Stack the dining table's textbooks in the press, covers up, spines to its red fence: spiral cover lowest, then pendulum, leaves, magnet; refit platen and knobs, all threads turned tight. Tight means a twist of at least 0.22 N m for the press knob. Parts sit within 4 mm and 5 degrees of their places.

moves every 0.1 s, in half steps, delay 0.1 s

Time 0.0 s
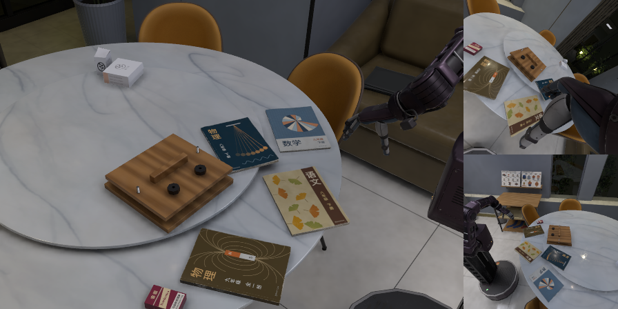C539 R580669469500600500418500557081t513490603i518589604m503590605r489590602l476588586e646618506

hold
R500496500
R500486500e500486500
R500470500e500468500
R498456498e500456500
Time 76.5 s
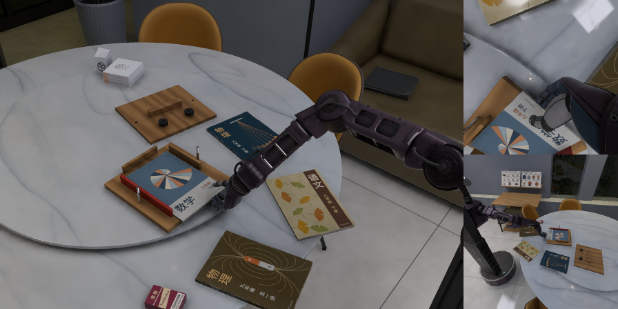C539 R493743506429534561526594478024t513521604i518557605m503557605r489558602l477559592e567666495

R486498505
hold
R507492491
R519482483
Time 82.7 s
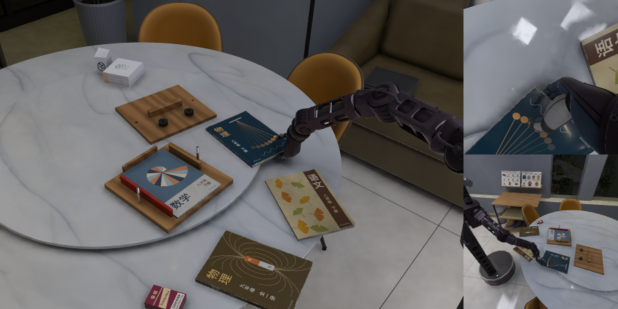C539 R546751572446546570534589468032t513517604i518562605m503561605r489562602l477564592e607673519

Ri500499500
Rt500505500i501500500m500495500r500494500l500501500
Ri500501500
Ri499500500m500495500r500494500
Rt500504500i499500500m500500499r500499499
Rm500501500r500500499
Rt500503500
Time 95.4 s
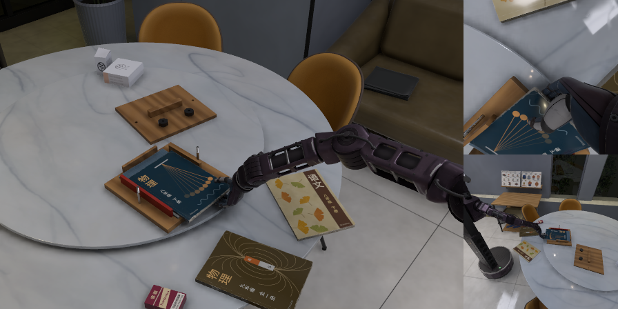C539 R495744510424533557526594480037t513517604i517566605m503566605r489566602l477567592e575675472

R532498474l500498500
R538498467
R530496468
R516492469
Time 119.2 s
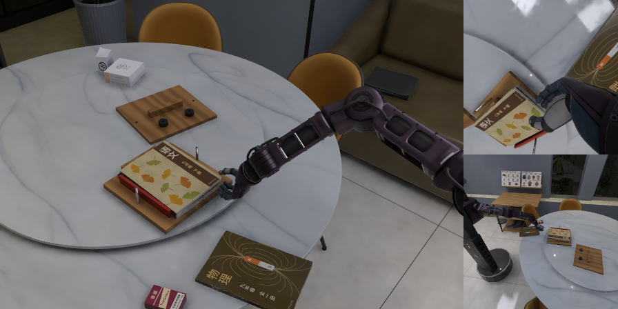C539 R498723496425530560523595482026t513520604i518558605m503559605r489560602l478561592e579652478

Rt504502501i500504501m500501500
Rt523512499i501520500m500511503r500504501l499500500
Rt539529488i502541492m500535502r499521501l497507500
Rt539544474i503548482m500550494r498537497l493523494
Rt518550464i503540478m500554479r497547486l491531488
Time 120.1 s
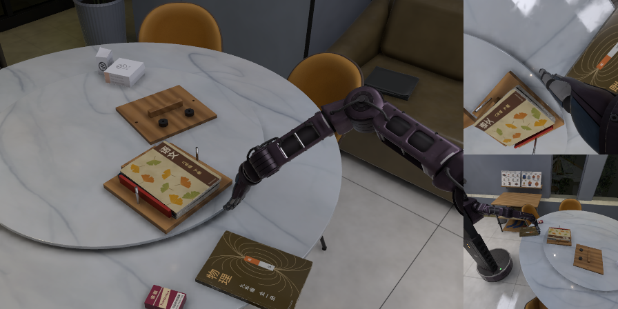C539 R498723496425530560523595482025t550586563i522619583m504627588r485619585l467600576e579652478

Rt493491512i502486513m500432514r502459518l502480511
Rt486486514i502481515m501411481r505421500l509445506
Rt479485511i501480513m501434451r506424460l513435479
Rt482490506r505456451l510456460
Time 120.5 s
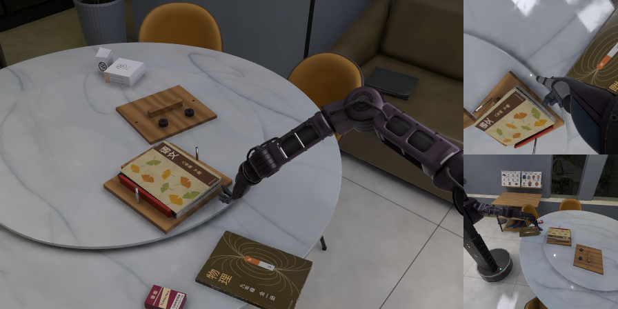C539 R498723496425530560523595481000t540572579i524600598m504536576r490540585l475545581e579652478

Rt488494501
Rt494494498i500497501m500501494l502500485
Rt502495498m500500497r500501495
R502494498t501498499l501500498
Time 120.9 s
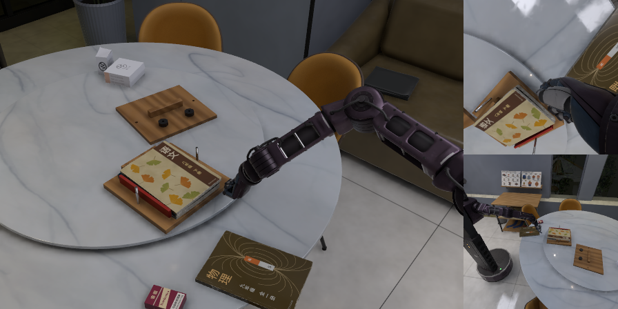C539 R498723496425530560523595481000t527568580i524593602m505534555r492530553l481531547e579652478

R502488498t500498499
R502478498t500498500l500500499e508498505
R502470498
R502468498t500499500
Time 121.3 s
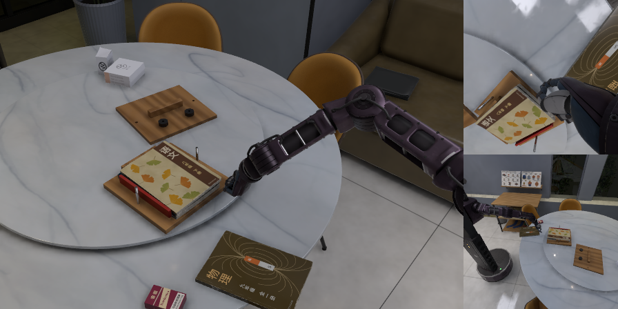C539 R498720496425530560523595482000t528566579i524593602m505534553r492531550l482531546e580651478

R502474498
R500482498
hold
hold
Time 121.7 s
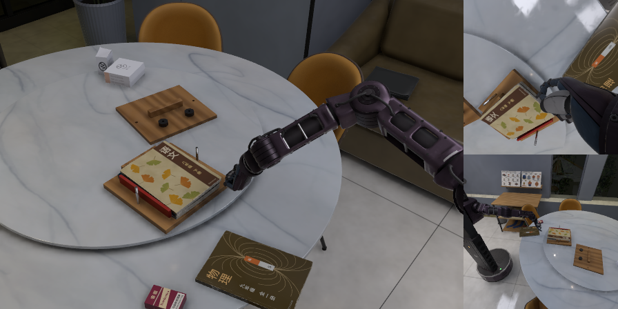C539 R498715496425530559523595481000t528565579i524593602m505534553r492531550l481531546e582649479

hold
B501498499
B504491497
B509482494
B515472491
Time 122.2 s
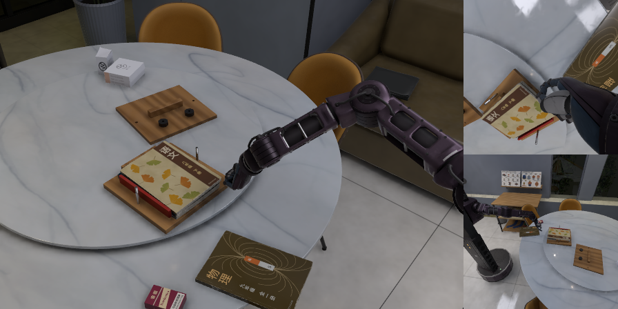C539 R498715497425529560523596482000t528565579i524593602m505534553r492531550l481531546e581649480

B519463487
B522456485
B525450483
B527447482
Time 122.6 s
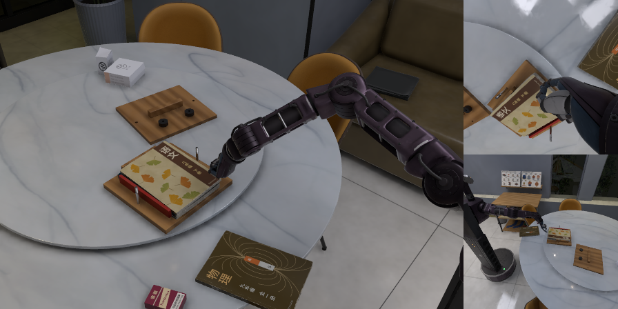C539 R484715513428530563522595480000t528565579i524593602m505534553r492531550l481531546e565649494

B527445481
B528444481
B527445482
B526448482
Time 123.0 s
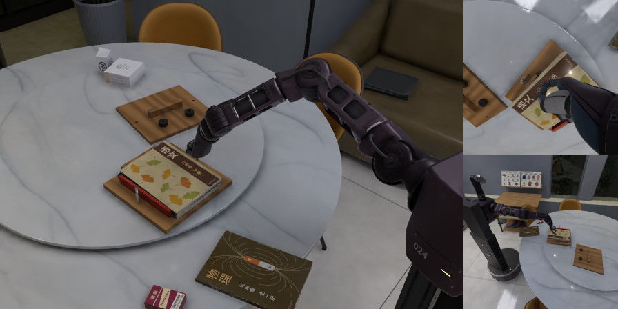C539 R468715535432530567521595479000t528565579i524593602m505534553r492531550l481531546e547649512

B523453484
B520460486
B517467489
B512476492
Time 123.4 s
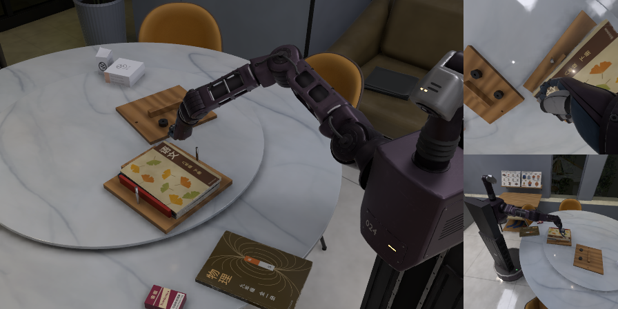C539 R456716552435530569521595478000t528565579i524593602m505534553r492531550l481531546e537649523

B507486495
hold
hold
hold
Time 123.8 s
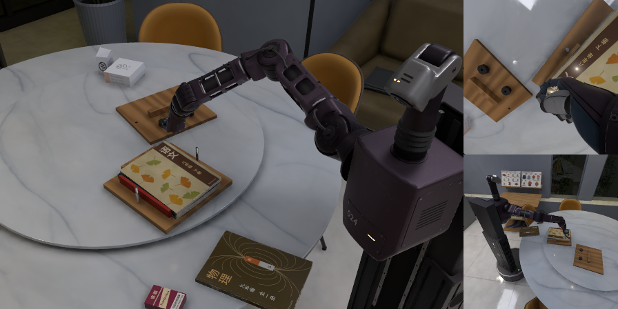C539 R452715559436530571520595478000t528565579i524593602m505534553r492531550l481531546e533649529

hold
hold
hold
hold
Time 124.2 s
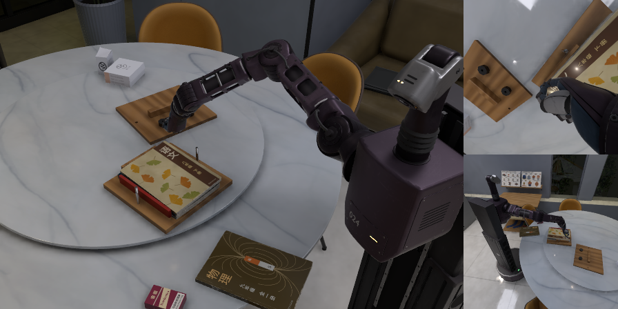C539 R453715559436530571520595478000t528565579i524593602m505534553r492531550l481531546e533649529

hold
R504496498494508502500
R506496498488516507500
R510492497479528512500
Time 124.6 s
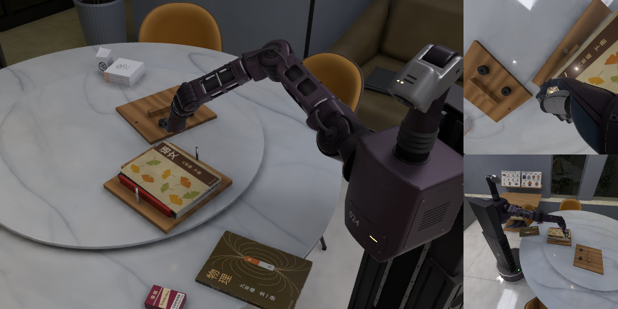C539 R453715559437531571519595476000t528565579i524593602m505534553r492531550l481531546e533649529

R516490495471538514500
R518488495465546517500
R518488497465550517500
R518490497463554515500
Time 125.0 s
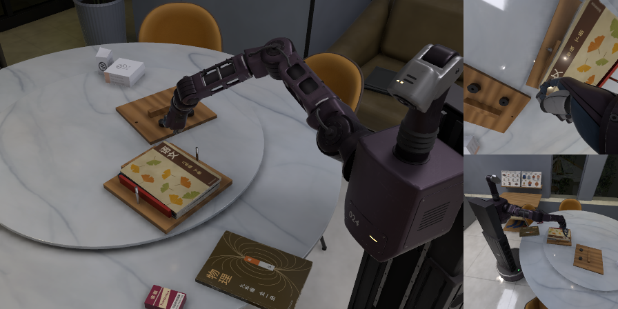C539 R456714558452539579502590456000t528565579i524593602m505534553r492531550l481531546e534648529

R518494497463554515500
R518496499465552513500
R518498499465552511500
R518500499465554509500
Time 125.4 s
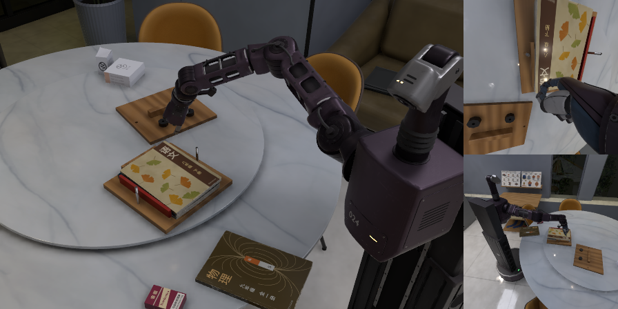C539 R460713558478557579472574439000t528565579i524593602m505534553r492531550l481531546e536647530

R518502499467556508500
R518506501466556506500
R520510501466556504500
R518514501468554502500
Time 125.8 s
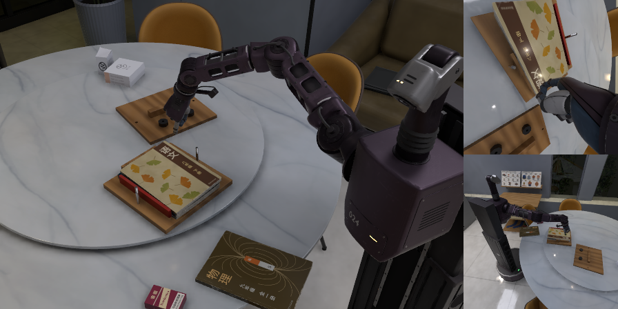C539 R466715558507577563440554441000t528565579i524593602m505534553r492531550l481531546e536648530

R518516501468556500500
R518518503470558500500
R520520503470558498500
R520522503472554496500
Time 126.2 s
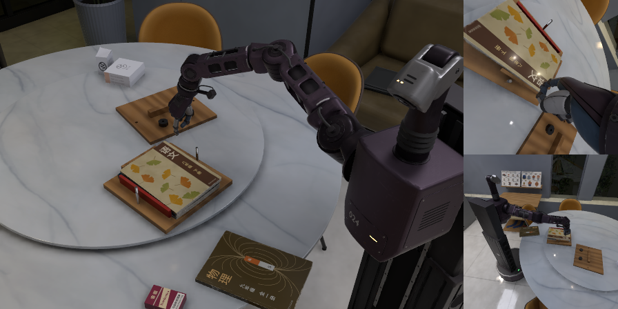C539 R469718558525588541421543456000t528565579i524593602m505534553r492531550l481531546e535650530

R518522503474550496500
R514518501480540497500
R510510499488526499500
R506504498494512498500
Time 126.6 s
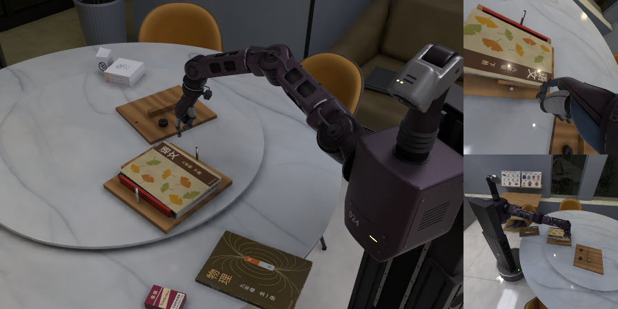C539 R473723558537592512410539479000t528565579i524593602m505534553r492531550l481531546e533653529

R502500498
R500500498500500500500
hold
hold
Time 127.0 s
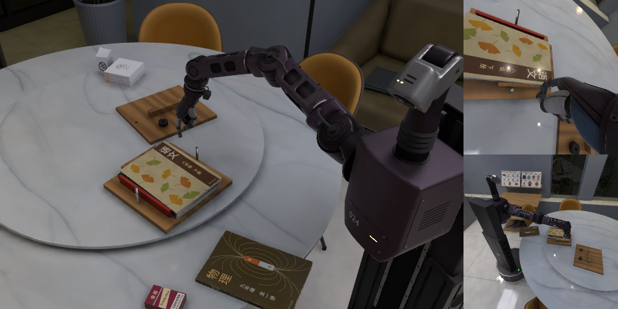C539 R474724558538592507409539483000t528565579i524593602m505534553r492531550l481531546e533653529

R502510498
R500524498
R500538496
R498544496
